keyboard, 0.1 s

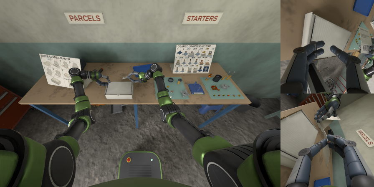R -92 550 592, -97 13 19, -5 -92 39, 0, tips 0 -6 145, 12 7 146, -12 7 146. L -287 600 574, 55 82 17, 79 -58 19, 15, tips 0 16 145, 12 -15 146, -12 -15 146. Base. Head 0 53. Camera 1589, 0 80 60, 100 0 0

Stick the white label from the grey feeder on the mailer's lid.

R> a16 f6 s9 L> a1
